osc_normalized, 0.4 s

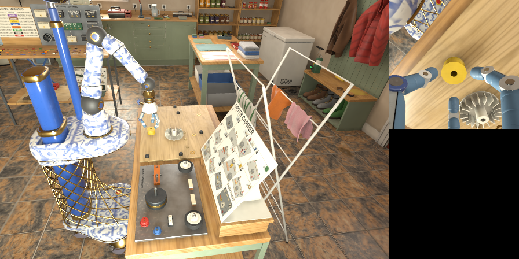R 356 8 73, -1 0 -100, 97 24 -1, 57, tips 0 -36 147, 32 18 147, -32 18 146. Base. Camera 378 -1195 837, 16 81 -56, 98 -17 4

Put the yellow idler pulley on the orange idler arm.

[0.003, 0.013, 0.002, 0.000, 0.000, 0.000, 0.20, 0.000, 0.000, 0.000, 0.000, 0.000, 0.000, 0.000, 0.000, 0.000, 0.000, 0.000, 0.000]
